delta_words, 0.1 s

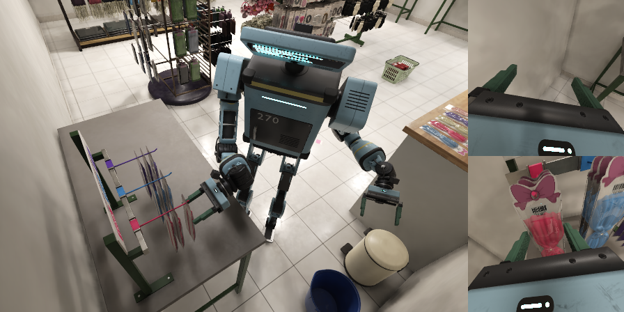R -105 748 421, -81 28 -52, -55 -2 84, 69. L 619 854 477, -35 28 -89, -89 19 41, 110. Base. Camera 996, 4 74 67, 100 -5 0

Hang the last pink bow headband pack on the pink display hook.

R left 9 down 1 near 6 close 1 B500500500
